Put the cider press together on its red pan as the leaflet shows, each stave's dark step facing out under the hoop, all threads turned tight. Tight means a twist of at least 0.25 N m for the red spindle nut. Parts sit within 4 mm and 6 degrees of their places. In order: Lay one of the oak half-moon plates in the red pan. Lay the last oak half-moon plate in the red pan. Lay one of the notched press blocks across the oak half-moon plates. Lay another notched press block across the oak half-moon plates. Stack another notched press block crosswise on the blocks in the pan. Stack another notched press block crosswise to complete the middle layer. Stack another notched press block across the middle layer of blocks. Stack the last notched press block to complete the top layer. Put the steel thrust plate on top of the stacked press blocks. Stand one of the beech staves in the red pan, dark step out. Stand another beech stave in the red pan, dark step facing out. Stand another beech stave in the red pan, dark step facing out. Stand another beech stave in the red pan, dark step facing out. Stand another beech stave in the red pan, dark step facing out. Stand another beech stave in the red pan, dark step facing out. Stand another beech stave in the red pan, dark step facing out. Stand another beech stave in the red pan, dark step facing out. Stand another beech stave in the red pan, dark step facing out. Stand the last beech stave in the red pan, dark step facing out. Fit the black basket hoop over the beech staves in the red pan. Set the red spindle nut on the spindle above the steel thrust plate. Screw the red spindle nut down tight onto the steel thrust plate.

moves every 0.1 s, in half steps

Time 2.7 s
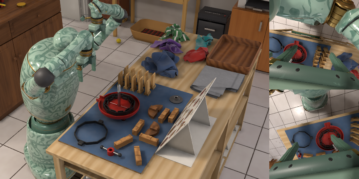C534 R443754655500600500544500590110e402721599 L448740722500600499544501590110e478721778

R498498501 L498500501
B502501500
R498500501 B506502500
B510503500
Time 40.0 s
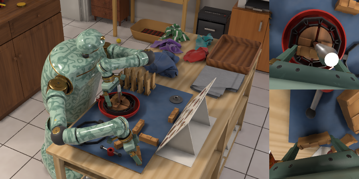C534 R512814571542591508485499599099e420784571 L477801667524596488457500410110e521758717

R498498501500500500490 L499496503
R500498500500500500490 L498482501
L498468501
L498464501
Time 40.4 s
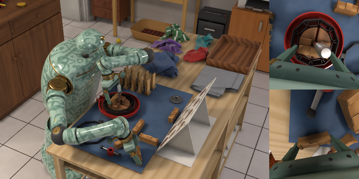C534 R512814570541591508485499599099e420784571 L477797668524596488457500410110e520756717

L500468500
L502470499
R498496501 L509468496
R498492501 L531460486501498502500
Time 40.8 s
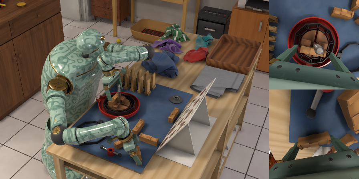C534 R512814570541591508485499599099e420784571 L478790667524596489457500410110e520751718

R499486503 L553454477502498504500e506480524
R500472504500498500500 L572462470502500504500
R498456510499492498500 L578476468502500504500
R492440532500476500500 L559488476501500502500
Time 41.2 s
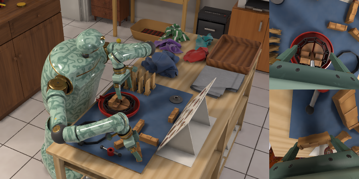C534 R512807572542590509480499598099e420782571 L493783660520597490457500410110e521748723

R486430558500458500500 L540494482500500500500
R481440587500436500500 L528496490500500500500
R476456609500418500500 L530498493
R473472623500408500500 L549496502501500502500
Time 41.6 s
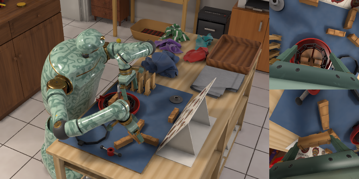C534 R508796591532590528435499576099e423776571 L500783658519598491457500410110e522747725

R470482625500406500500 L571492517502500505500
R468488626500406500500 L584488542504500509500
R467490624500404500500 L584488566504500509500
R467490619500404500500 L576488583504500509500
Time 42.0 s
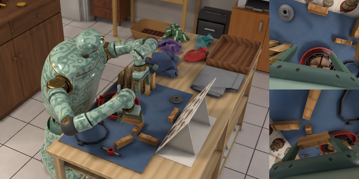C534 R502793618507591542401500516099e432772574 L518780668513599493457499410110e526747737

R467490619500406500500 L569486592506500508500e516504591
R468490617500406500500 L561486600506498508500
R468492612500408500500 L556488602506498508500
R468492612501408502500 L550488605506500508500
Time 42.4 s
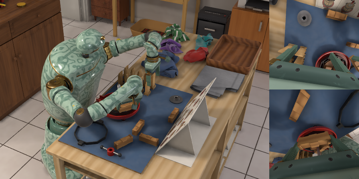C534 R495791642478591536414500449099e447765583 L531778689506600496457499410110e528747757

R471496607501410502500 L546486604506500508500
R475504592502420499500 L541488598505500507500
R481510572502438499500 L535490585505500507500
R488514542502462499500 L524492559
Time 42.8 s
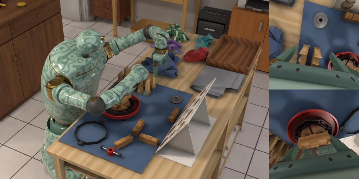C534 R490793660462590520453500412099e460759597 L540776709500600499457499410110e525746774

R494516520500482500500 L513494536
R496520506 L505496515503500501500
R498518501 L500498504
R500512500 L498498501
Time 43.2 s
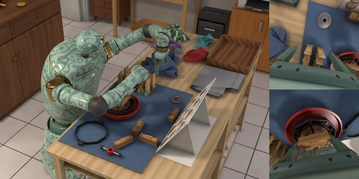C534 R490797662461590518457500410099e462760599 L541775712500600500457500410110e524745778

hold
hold
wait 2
R497500499
R494504501
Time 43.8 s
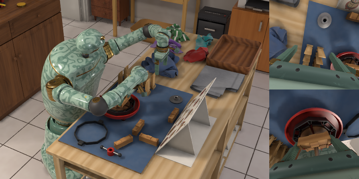C534 R490797662461590519456500410099e462761599 L541775712500600500457500410110e524745778

R493506503
R493506503
R495508502
R496510502
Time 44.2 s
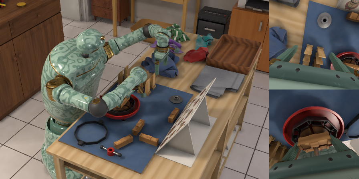C534 R488799662461590519456500410099e462763598 L541775712500600500457500410110e524745778

R498512501
R500510500
R500508500
R498504501
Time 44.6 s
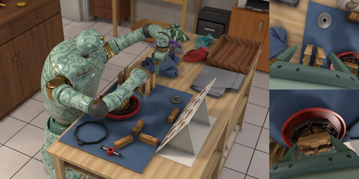C534 R489802662461590519456500410099e462764598 L541775712500600500457500410110e524745778

hold
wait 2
R498502501502500499511
hold
hold
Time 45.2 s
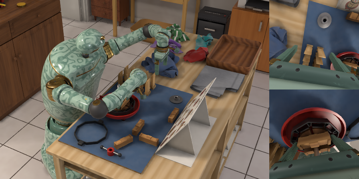C534 R488802662461590519457500410110e462765598 L541775712500600500457500410110e524745778

hold
R498490501
R498476501
R498466501
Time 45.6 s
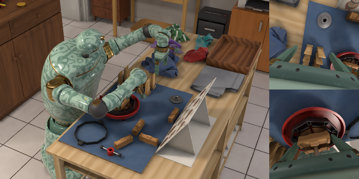C534 R488800662461590519457500410110e462763598 L541775712500600500457500410110e524745778

R498468501
R501472497499500498500
R505474491498500496500
R513480475495500489500
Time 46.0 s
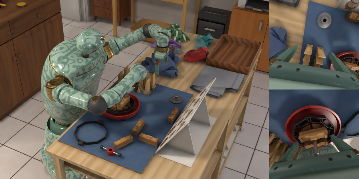C534 R489794661463591519457501410110e462759598 L541775712500600500457500410110e524745778

R528488450488500477500
R543500424482498464500
R556512403478498455500
R564518391476498450500
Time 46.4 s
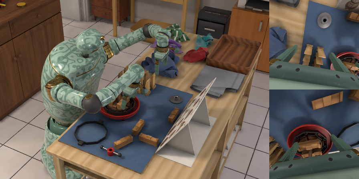C534 R498794646485599507457500410110e455753592 L541775712500600500457500410110e524745778

R567518390475498448500
R558520404479498452500
R545530423484498463500
R528530450490500476500
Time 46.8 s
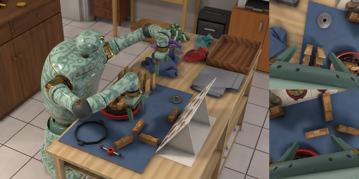C534 R510799626518598493459501409110e445755583 L541775712500600500457500410110e524745778

R513524479494500487500
R503520497
R500522500
R500520500
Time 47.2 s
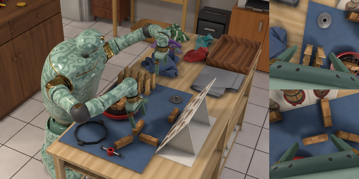C534 R512804623523597490459501409110e444759582 L541775712500600500457500410110e524745778

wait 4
R498500501
hold
hold
hold
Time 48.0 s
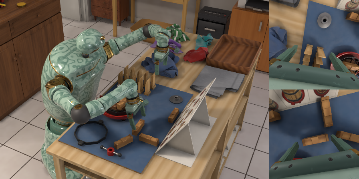C534 R512805623523597490459501409110e444760581 L541775712500600500457500410110e524745778

R497516497e501516497
R496532495e500528496
R497540497
R498536501
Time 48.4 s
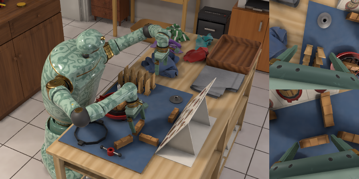C534 R512811622523597490459501409110e443764581 L541775712500600500457500410110e524745778

R498522501
R500506500500500500460
R500500500500500500460
R498498501500500500490
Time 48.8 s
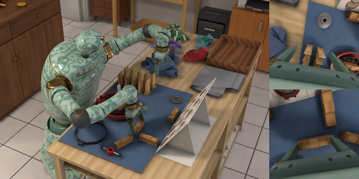C534 R512814622523597490459501409099e444766580 L541775712500600500457500410110e524745778

R498498501500500500490
R498498501500500500490 L499500498
R498494501 L504504483499500498500
R498484501 L509512466498498495500
R496468500500496500500 L518522437497498493500
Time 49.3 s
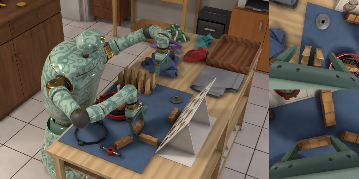C534 R512813622523597490459500409099e443765580 L542777708501600500457500410110e525746775

R490450502500490500500 L525528413495500489500
R469430509500474500500 L529534393494500487500
R446418515500456500500 L532538383492500486500
R428428521500444500500 L534540378491500484500
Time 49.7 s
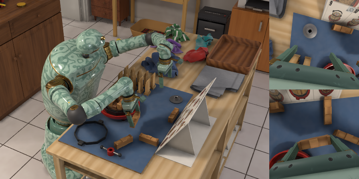C534 R506799624525597495477500403099e438758579 L549784687509600496458500409110e529749757

R424452520500440500500 L534540378491500484500
R442474517500454500500 L534540378493500484500
R459486511501468502500 L533540381493500484500
R467490510501472502500 L530542399492500486500
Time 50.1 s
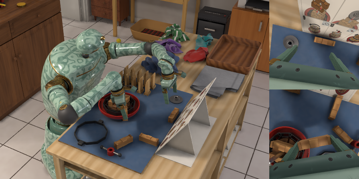C534 R493792627526597503511500401099e430755575 L556792661519598492458500409110e527755734

R463490514500468500500 L522544427493500490500
R445484529500450500500 L512536458497500493500
R431478541500432500500 L504526483498500495500
R436474559500424500500 L501524497
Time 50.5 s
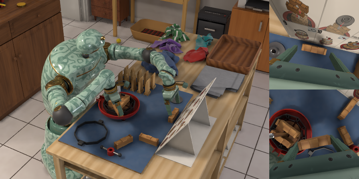C534 R482789633523597512546500411099e424755573 L559801650524597489458500409110e525760724

R455476568500428500500 L501522502
R480484559501448502500 L501514502
R495490544501468502500
R503492536500480500500
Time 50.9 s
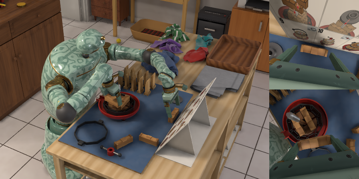C534 R477785645516597520577501436099e429753575 L559804650524596489458500409110e525762725

R505494537500480500500 L498498501
R511500550500474500500
R514506562500468500500
R510514548502476499500
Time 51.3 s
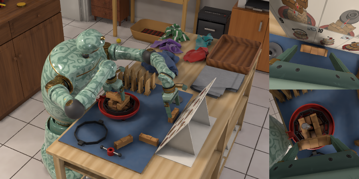C534 R479785655512597522588500452099e439751581 L559804650524596489458500409110e525762725

R504518524502488499500
R499520507
R499520503
R498512501500500500500
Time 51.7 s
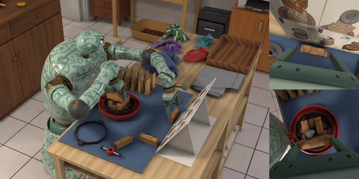C534 R480790658511597524590501457099e442754582 L559804650524596489458500409110e525762725

hold
hold
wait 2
R501500502
R502504505
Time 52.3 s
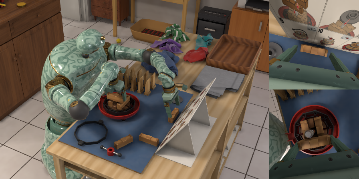C534 R480791658511597524590501457099e442754582 L559804650524596489458500409110e525762725

R503508507500498500500
R503508507
R502508504
R499508503
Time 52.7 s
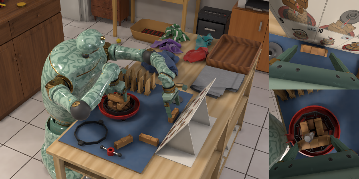C534 R480793659510597524591501457099e444755582 L559804650524596489458500409110e525762725

R498510501
R500510500
R500508500
R498504501
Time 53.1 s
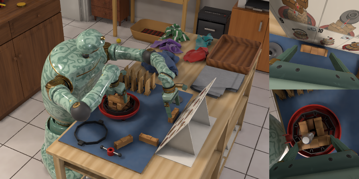C534 R481795659510597524590501457099e444756582 L559804650524596489458500409110e525762725

hold
hold
L499514498
L500532496
L500540496
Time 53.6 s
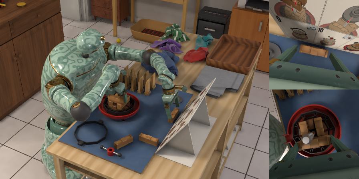C534 R480795659510597524590501457099e444756582 L559807650524596489459500409110e525764725

L499538498
L498522501
R498502501500500500511 L498506501500500500460
L498498501500500500460
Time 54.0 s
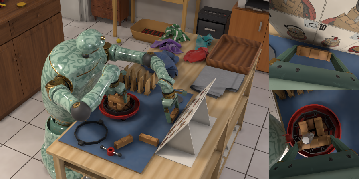C534 R480795659510597524590501457110e444757582 L560813650524596489459500409108e526767725

L498498501500500500460
L498498501500500500490
R498496501 L498498501500500500490
R498482501 L500494500500500500490
R498468501 L498486501
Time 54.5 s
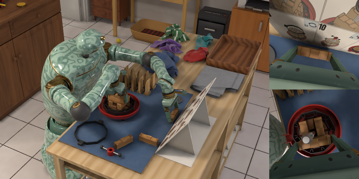C534 R480794659510597524590501457110e444756582 L560812650524596489459500409099e526767725

R498466501 L493470505500504500500
R499472498 L485458511500510500500e504486520
R502476490496510502500 L464448527500526500500
R505476476493522503500 L442444543500540500500
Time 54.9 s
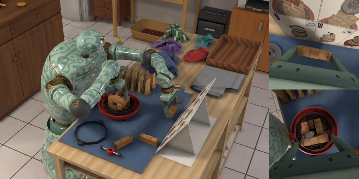C534 R481788658511597523589501455110e443752583 L556804652523596487450500413099e527763729

R508482453490542507500 L431450552501546502500
R511492432486558508500 L431462552502548504500
R510500434487556510500 L445476539502538504500
R508504448489544509500 L462486528501526502500
